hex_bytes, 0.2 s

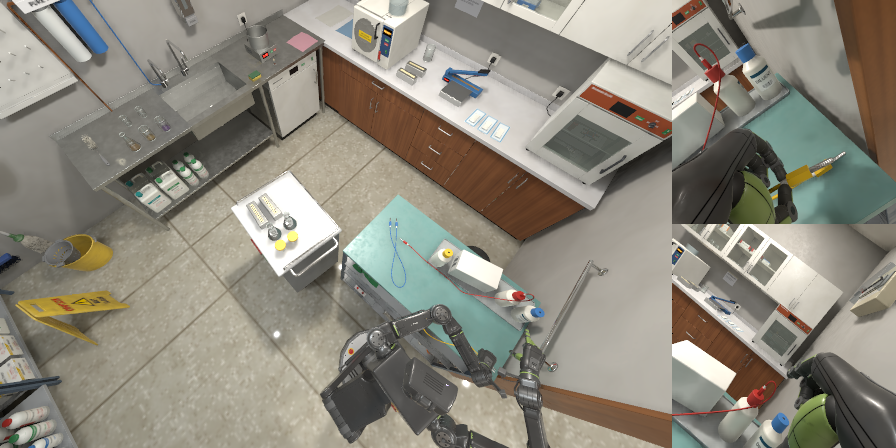R 784 1184 -20, 28 82 49, 41 -57 72, 71, tips 15 -12 123, 15 104 124, 7 43 74, -10 40 66, -21 39 60. L 754 1454 -112, 16 99 -4, -73 9 -68, 0, tips 17 -36 106, 19 -53 108, 7 -45 63, -10 -43 57, -22 -42 51. Base. Camera 1513, 0 91 40, 100 -1 0

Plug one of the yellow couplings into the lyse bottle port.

80080080080080080042280080080080080080080080080080080080080080080067F6D56F18C569F8D0FF3800800800800800800800800800800800800800800800800800800
